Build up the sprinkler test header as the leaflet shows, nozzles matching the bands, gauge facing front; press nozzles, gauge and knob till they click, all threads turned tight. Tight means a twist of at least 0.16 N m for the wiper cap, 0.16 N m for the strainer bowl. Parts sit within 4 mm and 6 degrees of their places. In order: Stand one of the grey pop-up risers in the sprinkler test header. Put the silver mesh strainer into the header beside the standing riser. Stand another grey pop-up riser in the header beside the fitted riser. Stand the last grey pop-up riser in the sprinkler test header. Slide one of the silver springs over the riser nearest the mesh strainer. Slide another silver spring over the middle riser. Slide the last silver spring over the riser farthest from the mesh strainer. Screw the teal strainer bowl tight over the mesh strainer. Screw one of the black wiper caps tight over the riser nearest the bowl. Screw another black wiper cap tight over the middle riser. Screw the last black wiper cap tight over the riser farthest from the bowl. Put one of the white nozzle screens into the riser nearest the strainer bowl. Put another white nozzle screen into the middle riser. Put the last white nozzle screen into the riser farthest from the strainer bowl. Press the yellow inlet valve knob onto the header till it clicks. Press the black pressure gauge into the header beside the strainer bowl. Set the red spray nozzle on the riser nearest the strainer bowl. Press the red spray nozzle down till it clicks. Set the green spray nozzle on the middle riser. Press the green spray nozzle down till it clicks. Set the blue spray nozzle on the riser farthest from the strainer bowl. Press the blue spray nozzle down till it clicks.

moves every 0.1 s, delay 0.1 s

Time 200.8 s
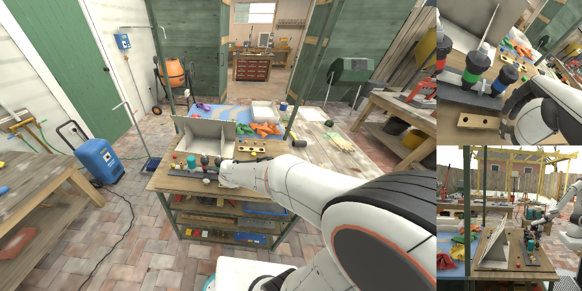C539 R527664366503600503550496586020t521546676i534587678m509587678r486557594l470555585e542533259 E506540

R501503500
hold
hold
hold
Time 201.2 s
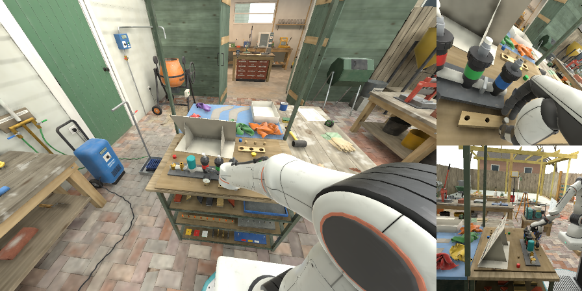C539 R527666366503600503550495586020t521546676i534587678m509587678r486557594l470555585e541533261 E506540

Rt500505500i500495500m500495500
R500500500
Ri500494500m500495500
Rt500504500i500494500m500495500
R501500499t500504500i500494500m500495500
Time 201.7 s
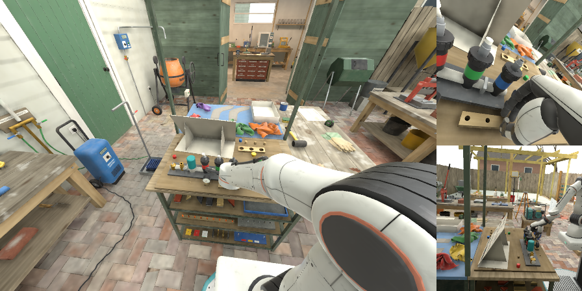C539 R527666366503600504550495586010t522551676i534581678m509582678r486557594l470555585e541533261 E506540

Rt500504500i500494500m500495500
Rt500501499i500498499m500499499
Rt500505498i499498498m500498498r500500498l500501498
Rt501510497i499497498m500497498r500500496l501500496
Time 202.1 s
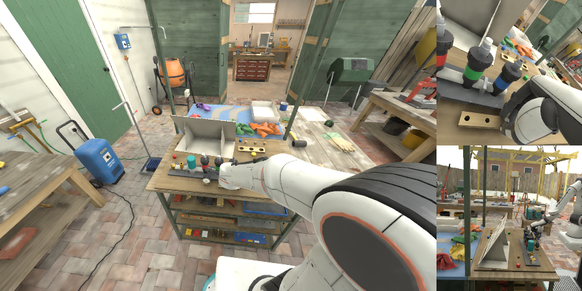C539 R527666366503600504550495586005t521551677i534577678m509579678r486557594l470555585e541533261 E506540

R501498499t501511497i499496499r500500496l501501496
R501492499i499496499m500496498r500500496l501501496
R500485500i499495498m500495498r500500496l501501496
R500476500r500500496
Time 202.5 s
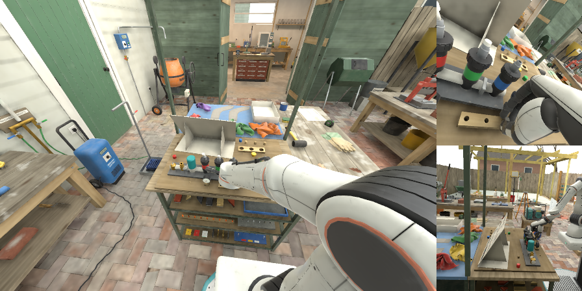C539 R527664366503600504550495586003t522554676i534578678m509579678r486557589l470557580e541533260 E506540

R501468500500499500500r500501496l500501497
R500460502500498500500r500501496l500501497
R500454504500498500500
R499451508499497500500r499501496l500501497
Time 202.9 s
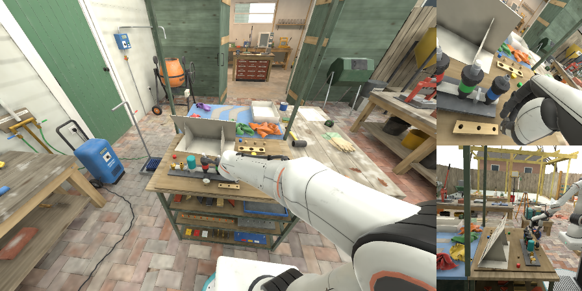C539 R527649367503600504549495587003t522554676i534577678m509579678r487557584l470558576e545532251 E506540

R498452513499496501500
R496457520500496501500
R494463526500497500500r500502499l500501499
R493474531500498500500
